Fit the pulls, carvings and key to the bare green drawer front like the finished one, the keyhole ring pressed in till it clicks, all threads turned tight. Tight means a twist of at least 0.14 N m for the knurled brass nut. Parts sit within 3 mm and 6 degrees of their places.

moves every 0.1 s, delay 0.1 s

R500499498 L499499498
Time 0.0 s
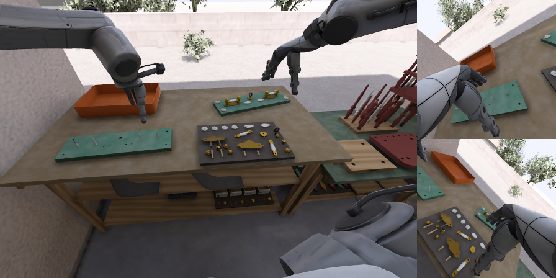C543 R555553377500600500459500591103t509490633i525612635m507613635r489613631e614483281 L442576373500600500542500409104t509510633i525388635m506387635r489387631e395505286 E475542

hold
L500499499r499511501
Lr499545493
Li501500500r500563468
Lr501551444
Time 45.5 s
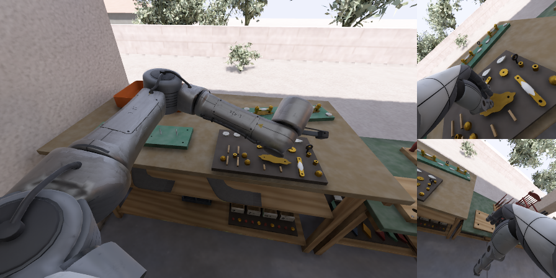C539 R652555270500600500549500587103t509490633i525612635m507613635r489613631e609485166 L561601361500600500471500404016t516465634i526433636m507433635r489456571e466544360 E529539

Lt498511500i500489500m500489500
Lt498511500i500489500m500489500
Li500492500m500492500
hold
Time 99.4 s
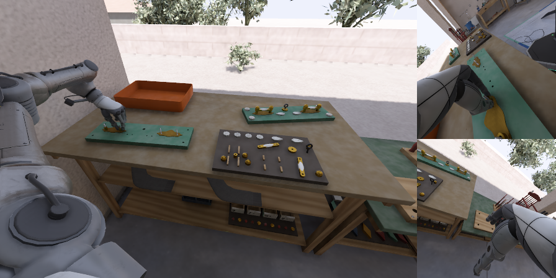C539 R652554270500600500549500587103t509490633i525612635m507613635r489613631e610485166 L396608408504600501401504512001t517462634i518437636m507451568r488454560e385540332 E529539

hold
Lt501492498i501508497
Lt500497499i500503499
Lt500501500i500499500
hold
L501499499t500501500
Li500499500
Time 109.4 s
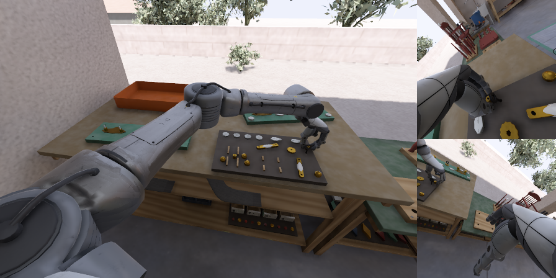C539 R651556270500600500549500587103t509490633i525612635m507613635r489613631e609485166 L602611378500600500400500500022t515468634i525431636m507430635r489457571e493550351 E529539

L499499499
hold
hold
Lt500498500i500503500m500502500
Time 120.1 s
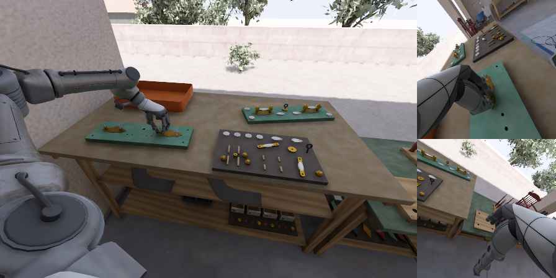C539 R652554270500600500549500587103t509490633i525612635m507613635r489613631e610485166 L444608403503600497400503494007t516462635i527439636m507438635r489453560e384534330 E529539

Lt500502500i500497500m500497500
Lt499506500i500492499m500493500r500501503
Li499493499r500501505
Lt500502500r500501506
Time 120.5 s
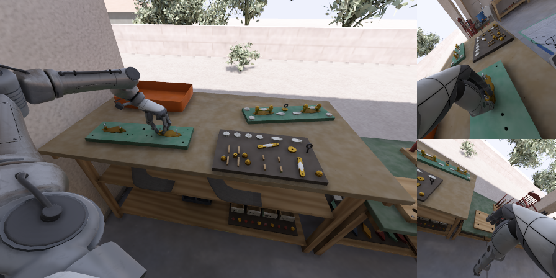C539 R652554270500600500549500587103t509490633i525612635m507613635r489613631e610485166 L444608403503600497400503494019t516467635i526433635m507432635r489454563e384534330 E529539

L500498498i499499500m500499500r500501506
L500493498r500502505
L501487499r500502504
L504476497500498500500
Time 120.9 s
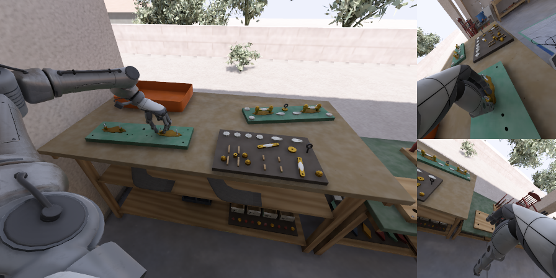C539 R652554270500600500549500587103t509490633i525612635m507613635r489613631e610485166 L444606403503600497400503494019t516467635i526432635m507431635r489456570e383533330 E529539

L510467494500495500500
L523469489500493500500
L537478483500491500500
L546486480501489501500
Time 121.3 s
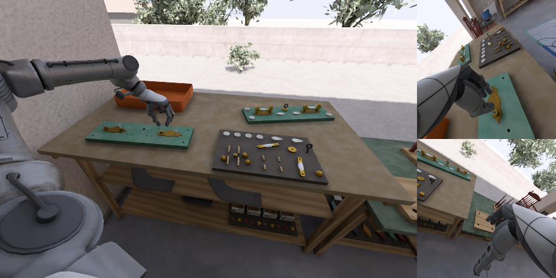C539 R652554270500600500549500587103t509490633i525612635m507613635r489613631e610485166 L453594399503600497401503484019t516467635i526432635m507431635r489457571e382528326 E529539

L548493478501489501500
L548497478501489500500
L548499478500489500500e508500509
L548499478500489500500e510502512
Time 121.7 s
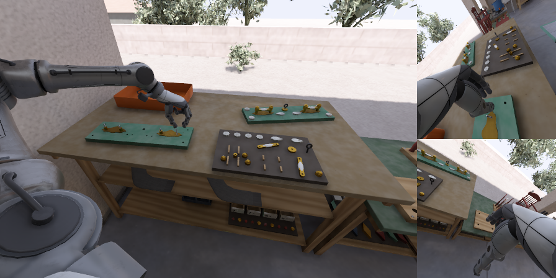C539 R652554270500600500549500587103t509490633i525612635m507613635r489613631e610485166 L474592390502600499405501468019t516467635i526432635m507431635r489457571e383527328 E529539

L548499478501489500500e514505516
L548500478501489500500
L548500478501489500500
L548500478500489500500
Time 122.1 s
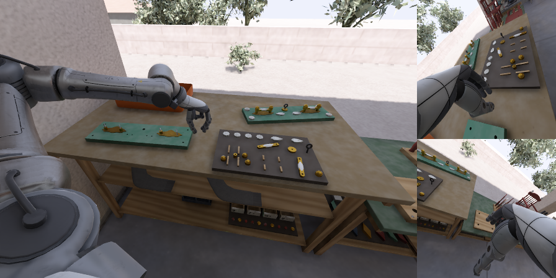C539 R652554270500600500549500587103t509490633i525612635m507613635r489613631e610485166 L495593381501600500411500454019t516467635i526432635m507431635r489457571e390531336 E529539

L547499478500489499500
L547499479501489500500
L547501479501489500500
L538506483500491500500e537513523
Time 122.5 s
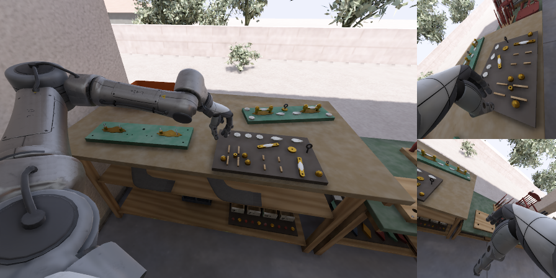C539 R652554270500600500549500587103t509490633i525612635m507613635r489613631e610485166 L515593372500600500420500440019t516467635i526432635m507431635r489457571e405538348 E529539

L525512488500494500500
L512513493500497500500
L503512497
L499508500
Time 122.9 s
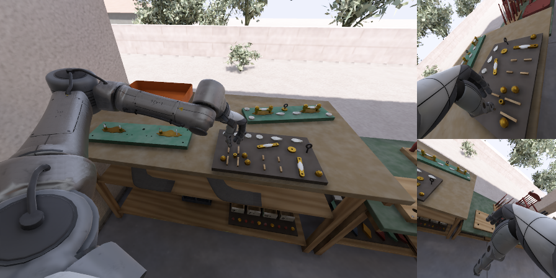C539 R652555270500600500549500587103t509490633i525612635m507613635r489613631e610485166 L522598368500600500424500435019t516467635i526432635m507431635r489457571e413542352 E529539

hold
L499501499
hold
hold
hold
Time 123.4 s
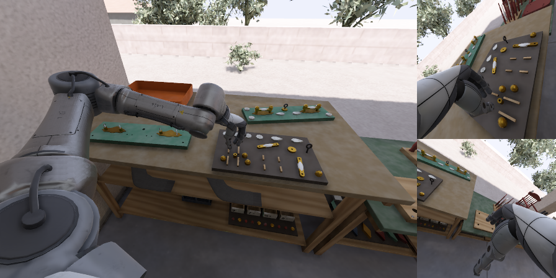C539 R652555270500600500549500587103t509490633i525612635m507613635r489613631e610485166 L522599368500600500424500435019t516467635i526432635m507431635r489457571e413543352 E529539

hold
hold
L498499500
L497499500
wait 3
L502503496500497500500
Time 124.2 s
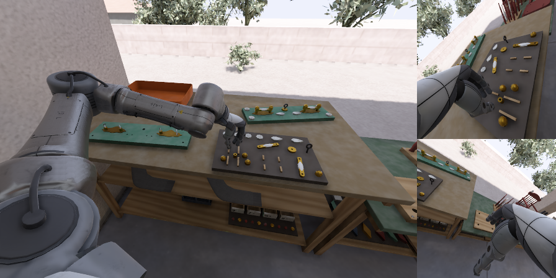C539 R652555270500600500549500587103t509490633i525612635m507613635r489613631e610485166 L522599369500600500424500435019t516467635i526432635m507431635r489457571e412543352 E529539

L505507493500493500500
L506514492501489500500
L505520492501487500500
L502519495500491500500
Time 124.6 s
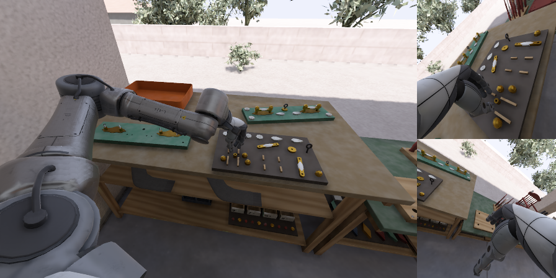C539 R652555270500600500549500587103t509490633i525612635m507613635r489613631e610485166 L524604366500600500432500427019t516467635i526432635m507431635r489457571e417549355 E529539

L500513498
L499507499
L499503499
hold
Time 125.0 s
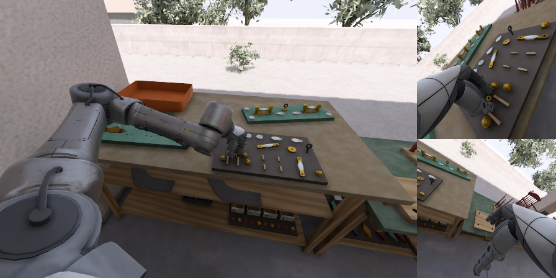C539 R652554270500600500549500587103t509490633i525612635m507613635r489613631e610485166 L524609365500600500436500423019t516467635i526432635m507431635r489457571e418552355 E529539

hold
hold
Lt501496500i500503500m500504500
Lt501494500i500504500m500505500
Li500504500m500505500
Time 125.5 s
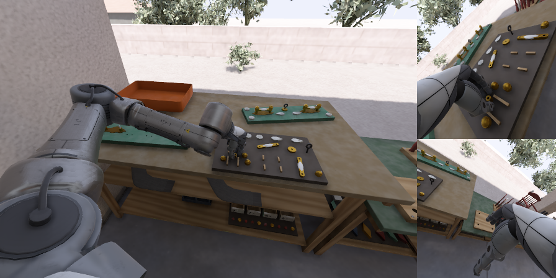C539 R652555270500600500549500587103t509490633i525612635m507613635r489613631e610485166 L524609365500600500436500423013t516464635i526434635m507435635r489457571e418552355 E529539

Lt501495500i500505500m500505500
Lt501495500i500505500m500505500
Lt500500499i500505500m500503500
Lt500495498i499501499m499502499
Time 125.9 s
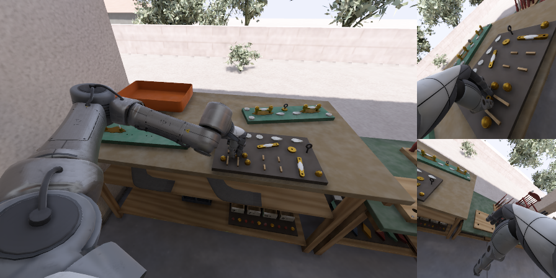C539 R652555270500600500549500587103t509490633i525612635m507613635r489613631e610485166 L524609365500600500436500423007t516462635i526439636m507439636r489457571e418552355 E529539

Lt501490497i499502499m499503498r500500498
Lt502486496i499503498m500504497r500500497
Lt501488496i499505498r500500497
Lt501489497i499507498m500506498r500500497
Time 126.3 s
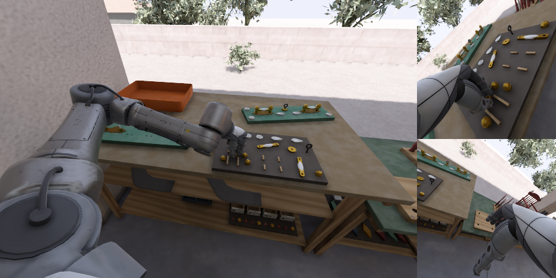C539 R652555270500600500549500587103t509490633i525612635m507613635r489613631e610485166 L524609365500600500436500423005t517459634i526437635m507439635r489457568e418552355 E529539

Lt501490497r500500497
Lt500490497r500500497
Lt501489496i499506498r500499497
L500498499t501489496r500499497
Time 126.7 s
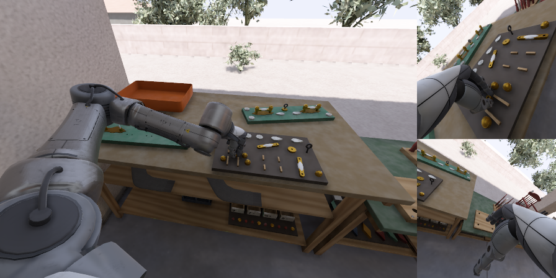C539 R652555270500600500549500587103t509490633i525612635m507613635r489613631e610485166 L524609365500600500436500423005t517459634i526438636m507439636r489456564e418552355 E529539

L499495499t501489496r500499497
L499491499t501489497r500499498
L499486500t500489497
L500483500t500489497r500499499
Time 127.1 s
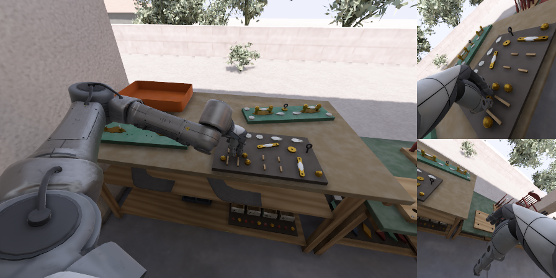C539 R652555270500600500549500587103t509490633i525612635m507613635r489613631e610485166 L524606365500600500436500423005t517459634i526438636m507439636r489455561e418550355 E529539

L500483499t501489496r500499499
L499487499t501489496
L499493500t501489496
Lt500489497
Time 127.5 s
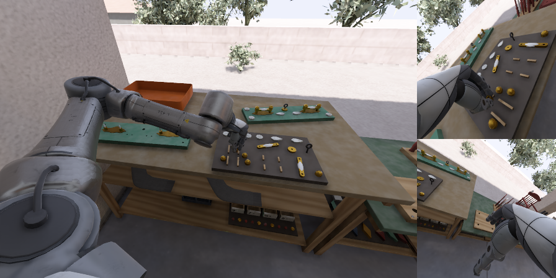C539 R652555270500600500549500587103t509490633i525612635m507613635r489613631e610485166 L524601365500600500436500423004t517459634i526438636m507439636r489454560e418547355 E529539

Lt500489497
Lt500489497
Lt500489496
Lt500489496
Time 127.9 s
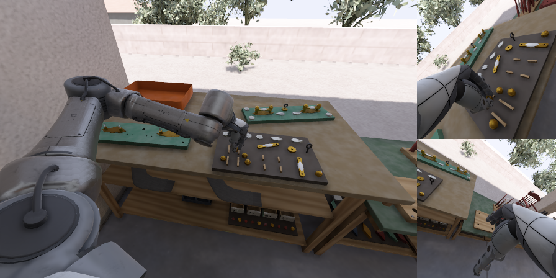C539 R652555270500600500549500587103t509490633i525612635m507613635r489613631e610485166 L524601365500600500436500423005t517459635i526438636m507439636r489454560e418547355 E529539

L499496499t500489496i498506498
L499489499t500489496
L492482503t500489497e493484496
Re502500502 L479478511501499499500t500489497
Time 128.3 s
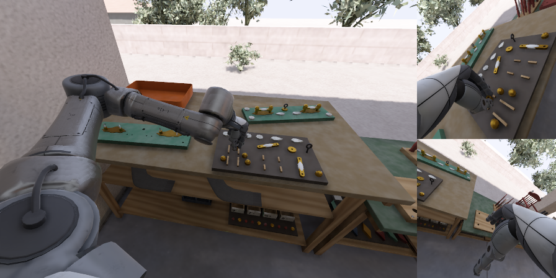C539 R652554270500600500549500587103t509490633i525612635m507613635r489613631e610485166 L523596366500600500436500423005t517459634i526438636m507439636r489454560e417543354 E529539

L465481518t500489496
L455488523500499499500t500489496
L450495526500499499500t500489496
L449498527500499499500t500489496
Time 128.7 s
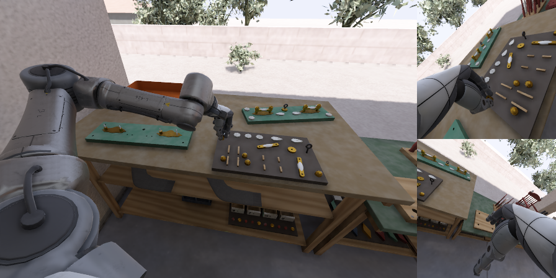C539 R652555270500600500549500587103t509490633i525612635m507613635r489613631e610485166 L506592376501600501437501422005t517459634i526438636m507439636r489454560e400536345 E529539

L450499527500499499500t500489497
L450499527501498499500t500489497
L450499527t500489497
L450500527500498499500t500489496
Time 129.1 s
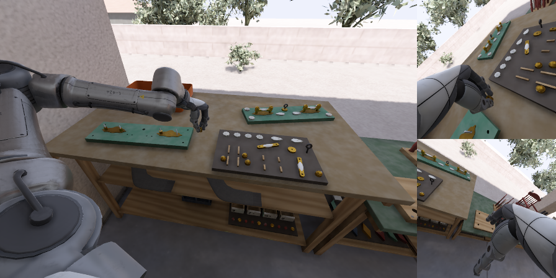C539 R652555270500600500549500587103t509490633i525612635m507613635r489613631e610485166 L485592388503600501439503421005t517460635i526438636m507439636r489454560e386531332 E529539

L450501526t500489496
L452503525501499499500t500489496
L461507521501499500500t500489496
L475512513t500489497
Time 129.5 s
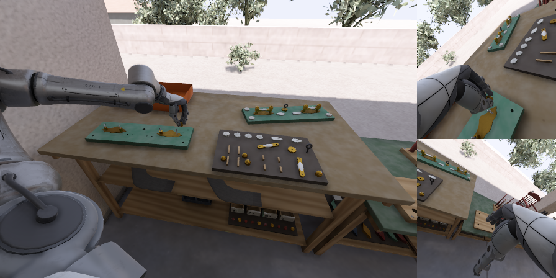C539 R652555270500600500549500587103t509490633i525612635m507613635r489613631e610485166 L465594398504600502440504420005t517459634i526438636m507439636r489454560e379527323 E529539

L487513506501499500500t500489497
L496510501t500489497
L499506499t500489496
L500503499t500489496
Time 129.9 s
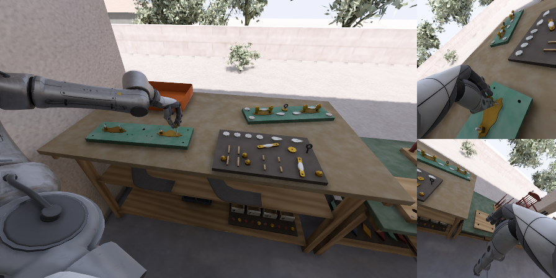C539 R652555270500600500549500587103t509490633i525612635m507613635r489613631e610485166 L462598400504600502441504420005t517460634i526438636m507439636r489454560e378528323 E529539

L500501499t500489496
Lt499489497
Lt499489497
Lt499489497
